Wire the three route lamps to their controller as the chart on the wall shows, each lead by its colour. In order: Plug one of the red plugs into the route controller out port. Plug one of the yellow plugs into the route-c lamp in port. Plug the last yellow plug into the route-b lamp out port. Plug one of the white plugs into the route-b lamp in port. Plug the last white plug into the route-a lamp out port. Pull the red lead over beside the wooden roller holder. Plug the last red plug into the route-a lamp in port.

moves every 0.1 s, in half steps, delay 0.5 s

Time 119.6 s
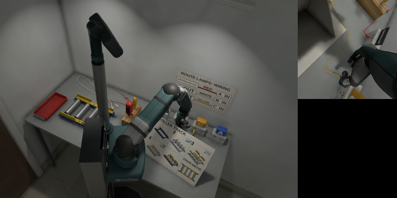C547 R583839490553579469441560553020t516522606i517571608m506543574e539710452

R475490497502514501500
R487494498499508502500
hold
R500500500500500500500
hold
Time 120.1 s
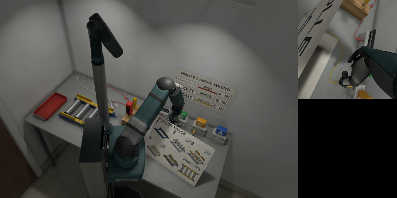C547 R568832487541581459458557571020t516522606i517571608m506543574e531700450

hold
B500500501
B498500510
B494500527
R496498503 B490500546
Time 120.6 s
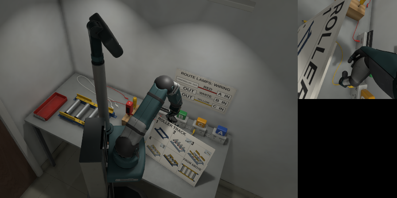C547 R565831487537582457463556574020t516522606i517571608m506543574e530698450

B487499557
B487499560
R498500499 B488499554
R501500498 B491500542
B495500525
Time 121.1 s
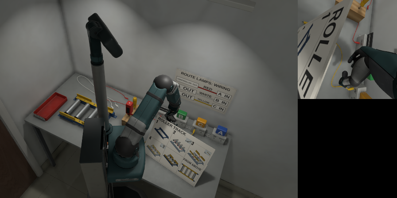C547 R561831490539582458460556573020t516522606i517571608m506543574e527698452

hold
R504502498
R504500498
hold
hold
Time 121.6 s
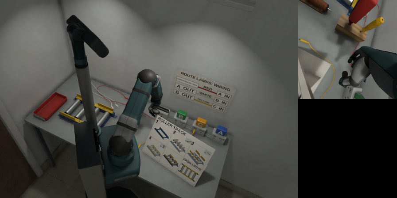C547 R533831504546582466447556564020t516522606i517572608m506543574e508698460

hold
hold
R500488500e500490500
R500472500e500472500
R500460500e500460500
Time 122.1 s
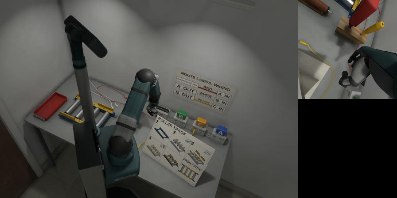C547 R532831505547582467446556563020t516522606i517572608m506543574e507698460

R500458497e500458500
R498464499e502464501
R500480500e502478501
hold
hold
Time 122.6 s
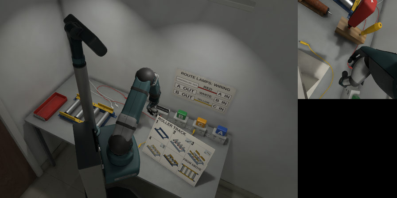C547 R532828505547582467446556563020t516522606i517572608m506543574e507695460

hold
hold
R492508491506504499500t500499500i500501500
R484520485513508497500
R475532474519512495500
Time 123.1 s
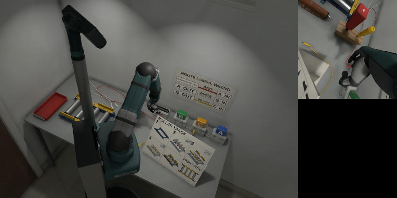C547 R532821505547582467446556563020t516522606i517572608m506543574e507688460

R468540466525514495500
R463548460528516494500
R462552458529516496500
R460552457531516497500
R460552457533516498500
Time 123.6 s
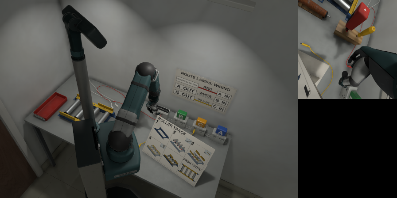C547 R530823503547583469449554567021t516522606i517572608m506543574e506688460

R461554456534516499500
R466556454533516501500
R469560449533516501500
R472562443533514501500
R476560441527512502500
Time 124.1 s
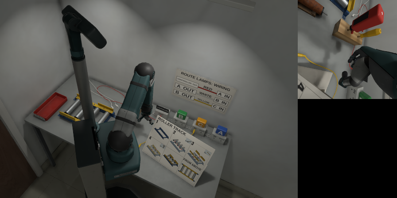C547 R521836494547587484461537585021t516522606i517572608m506543574e505692463

R482558444520508501500
R486548455511504499500
R491534467506502499500
R495518483
hold
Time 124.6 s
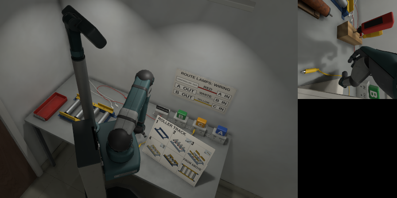C547 R513851482545589503475509596021t516522606i517572608m506543574e507714474

R500500500
hold
hold
R498502496
R496506492
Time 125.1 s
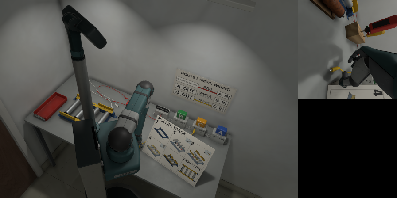C547 R509862471545589510479500598021t516522606i517572608m506543574e508734477

R496512486
R496516483
R496518483499500502500
R496520483
R497520487
R499520492500500500500
R501514496
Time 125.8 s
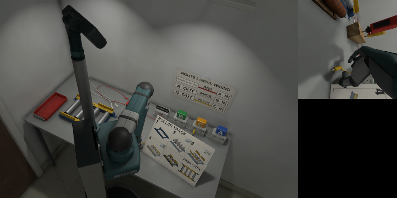C547 R508863470545589510479500598021t516522606i517572608m506543574e508736477

R501510498
hold
hold
hold
hold
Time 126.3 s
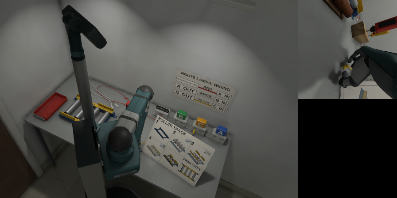C547 R508868466545589509479500598021t516522606i517572608m506543574e508743476

hold
Rt501505500i501495500
hold
Ri500495500
Rt500502500i500495500
Ri500495500
Rt500502500i500495500
Rt500503500i500495500
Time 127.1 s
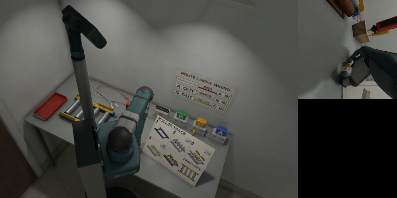C547 R508869466545589509479500598018t517524606i517570608m506543574e508744476

R500502500t501504500i501495500
Rt501504500i501495500
Rt501504500i500501500
Rt500500499i500499500
R501502498t500501498i500497498m500500497
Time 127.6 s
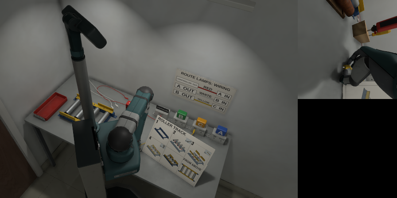C547 R508869466545589509479500598010t517528607i518563608m507543574e508744476

hold
Rt501503499i501496499m500500497
Ri500498500m500500497
Rt500501501m500500497
Rm500500497
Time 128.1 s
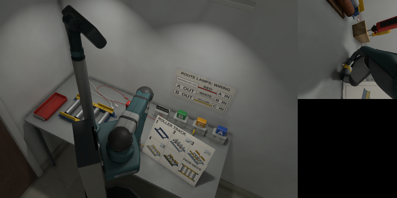C547 R508869466545589509479500598005t517531606i518560607m507543574e508744476

Rm500500497
R499498504t500501499i501497499m500500497
R495494512499502504500t500502499m500500497
R494492521500508510500t500501499m500501498
R494494526502514517500t500501500i500497499
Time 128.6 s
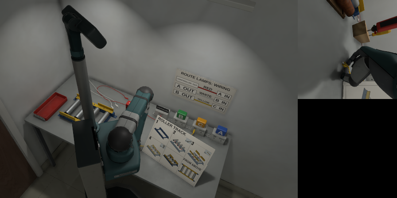C547 R508870466545589509479500598003t518533606i518558607m507543569e508744476

R495496532501518521500m500500501
R495496535501522524500m500500502
R495498537501524524500m500500503
R494500536501524524500
R495500537501524524500
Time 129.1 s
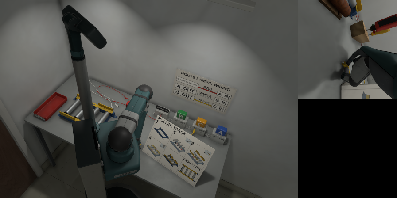C547 R507868469540591508483499598002t518534605i519557607m507544564e507742477

R495502537498524524500
R493504533498522522500
R494504529500520518500
R497504523501516514500
R497506516500510510500
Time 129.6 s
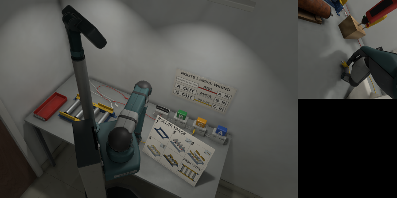C547 R505868478521598502504497600002t518534606i518557608m507544567e505735477

R498506509501506506500
R499504504500502503500
hold
R500502500t500501500i501497499
Rt500502500i501496499m500500499
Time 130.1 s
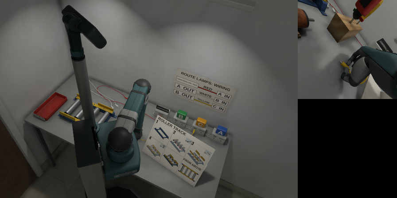C547 R503870486504600499522500598002t518534606i519557607m507544567e504731478

R503492503499502502500t500505498i501493497
R508476509495504503500t501509496i502490494
R516464518489508507500t501510496i502489494m500500498
R524462527483514512500t500506498i500493496m500500497
R531466535479520516500t500504498i498495496
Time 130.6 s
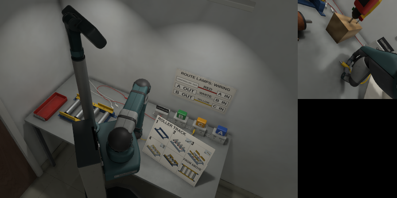C547 R502870487502600499524500597001t518534606i519556607m507544567e503731478

R534470541478524518500t501505498i499494496m500501498
R535472539476524517500t501506497i501493495
R538474536477526515500t501508496i501491494
R540476533479528516500t501506497i501493495
R544478531480528515500t500504498i501494496
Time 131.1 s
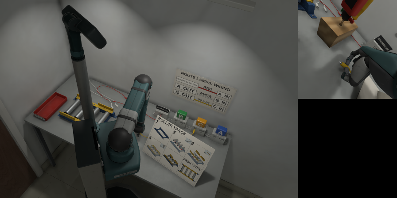C547 R506863491495599490531511594000t517535606i520555608m507544564e505722476

R544478528481528513500
R546480522483530512500
R547480518486532511500
R551482513487534510500
R551484511490536510500
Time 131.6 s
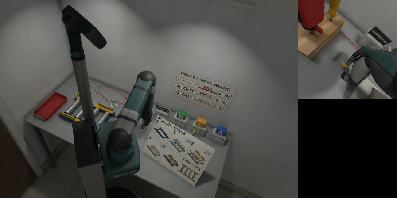C547 R514856500476594474549535580001t518534606i519555608m507545563e509711472

R552484506491536508500
R552484503492536506500
R551486501492536506500
R551486498493536505500
R552486496493536505500
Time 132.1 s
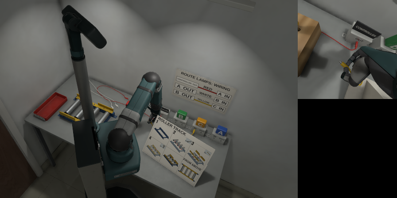C547 R526851505458586471565551557001t518534606i519556607m507545563e515710469

R553486495495538503500
R553486492497538503500
R554486490497536503500
R553488489496536502500
R554488487496538502500
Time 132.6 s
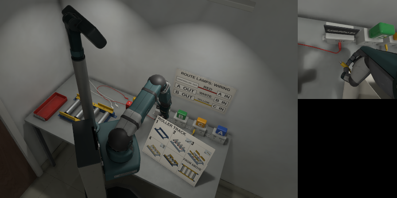C547 R539847506445581482576558529001t518534606i519556608m507545563e522711465

R556488489496538502500
R557490487496536502500
R560492484497536500500
R559496481497536500500
R562502478497534500500
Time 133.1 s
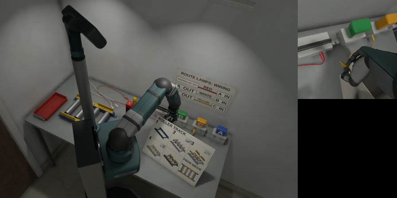C547 R553843505439579499579561500001t518534606i519556608m507545563e530712461

R556508476499528502500
R546512478500518500500
R528510484500510500500
R514506493
hold
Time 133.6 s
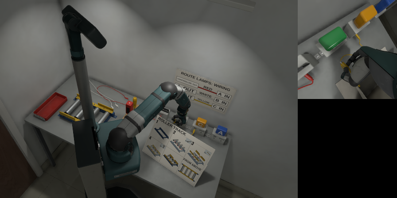C547 R569841501441579517574562472001t518534606i519556608m507545563e537714456

hold
hold
R500508503501500498500
R502518504503500497500
R505530504505500494500
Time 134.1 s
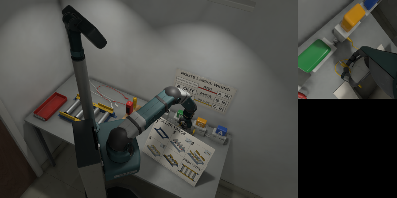C547 R577843497443579524569562463001t518534606i519556608m507545563e542718452

R506538505506500492500
R506544505506502492500
R506548505505502494500
R505544507504500495500
R505536507504500495500t499504499
R503526505
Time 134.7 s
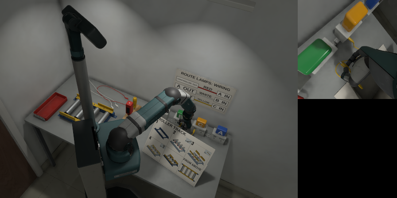C547 R578847498445579526571561464001t518534606i519556608m507545563e542721453

R503518505501500498500
R504508508t500504499
R505502509
R505500509
R504498508500498500500
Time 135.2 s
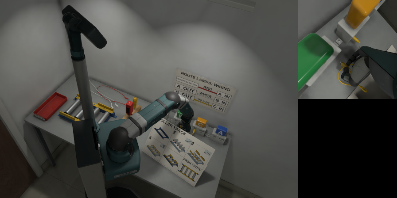C547 R580858500449581529573559466001t518534606i519556608m507545563e543730454

R504498508
R505500507
R505500507
R503500505
R504500508t500505498i501493495
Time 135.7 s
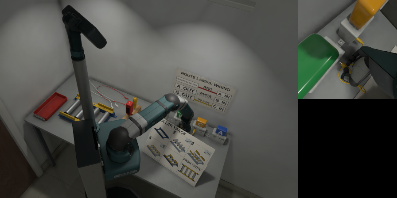C547 R581861502449581530574559467002t518534607i519556608m507545563e543734454

R504500508t500504498i501494496
Rt501506498i502493495
Rt502507497i502491494
R502498504t502508496
Rt502510495i502489493
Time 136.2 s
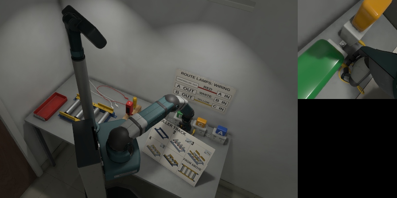C547 R582861504449581529574559467002t518534607i519556608m507545563e543736454

Rt503513494i503487491
R506498508t503516492i504484489
R508498512499502502500t503517491
R507498514496506505500i504483488
R504498514495510506500t504517491
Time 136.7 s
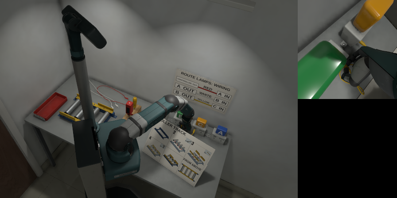C547 R582861505449581529574559467002t517534607i519555607m507545563e542736455

R504498514495510506500
R507496514496510505500
R507496514497508503500
R507498514
R505500512
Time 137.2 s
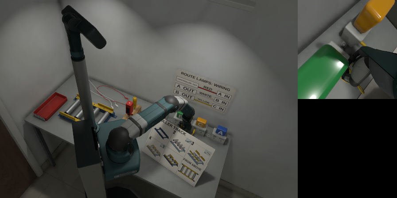C547 R582861506448580529572559465001t516534606i519555608m507545563e542738455

R505498512
R507498514500500500500
R509498515
hold
Rt506517491i504484489
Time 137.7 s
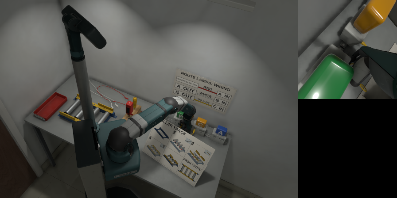C547 R583861507447579530567561457000t515535606i519555608m507545563e542742455

hold
hold
R503498505
R502498501500500500500
R500498497
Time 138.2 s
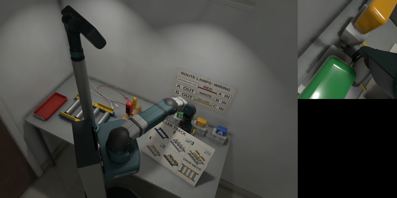C547 R583861507447579530567561457000t513536606i519556608m507545563e542743455

R497498495
hold
R498500496t504513493i503486491m500500499
hold
Rt504511494i503488492
Rt503513493i503486491
Rt504515491i504485489
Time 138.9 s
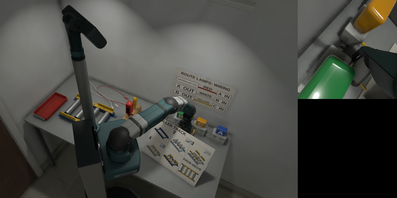C547 R583861507448579530567561457000t515536606i519556609m507545563e542741455

Rt503512493i503488492
Rt501504498i501496498
Rt500499500i500501500
Rt500497500i500503500
Rt500495500i499505499
Rt501492500i499510499m500499505
Rt501495501i499508500m500498507
Rt502499501i500504500m500498508
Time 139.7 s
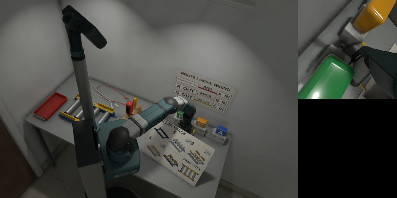C547 R583860507447579530567561457000t515535606i519556609m507545562e542741455

Rm499500506
Ri500499500m499500505
hold
Rm500500502
hold
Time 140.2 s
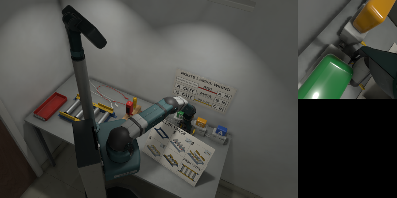C547 R583861506447579530567561457013t516527606i517566608m507543568e542741455

R501496498
R504482493500502500500
R501462486
R489440488503494497500
R473424498504486495500
R456418513505478494500
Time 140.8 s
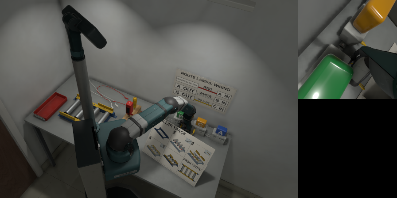C547 R583861506447579530567561457011t517529607i518565608m506543574e542741455

R444418524506472492500
R438426532508466491500
R437432533508466491500
R440436536506466492500
R440440539506466492500
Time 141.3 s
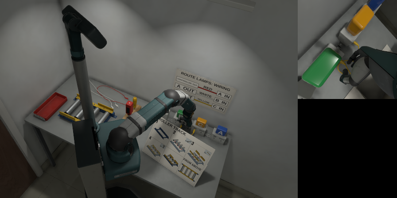C547 R579847505448580529571560462011t518529607i518565608m506543574e541726455

R441444540506466492500
R441446540506466492500
R442446543508466491500
R442448543508466491500
R442450543508466491500
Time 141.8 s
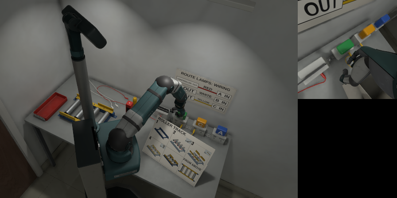C547 R563828513447583519583555490011t517529607i518565608m506543574e531705456

R442450543505466491500
R442450546508466491500
R442452546508466491500
R442454546508466491500
R442454546508468491500
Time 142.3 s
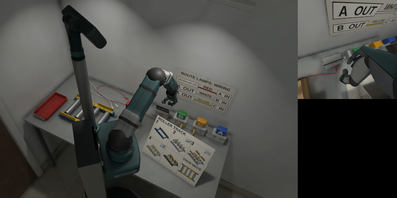C547 R548814523450586509586548520011t517529607i518565608m506543574e519693457

R445456542508470491500
R450462536506474492500
R462470528505480494500
R472480521504486495500
R484488513501492498500
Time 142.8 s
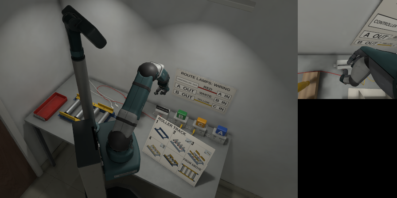C547 R534802535457590499579538549011t517529607i518565608m506543574e509686457

hold
R500500500500500500500
hold
hold
B496500494
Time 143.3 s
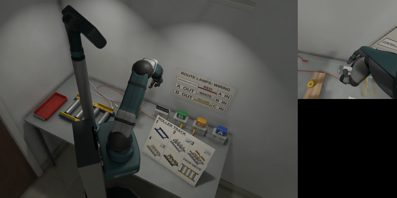C547 R524794542463593496570530565011t518529607i518565608m506543574e503683457

B489500484
B481500471
B475501460
R500498497 B468501450
B462502442
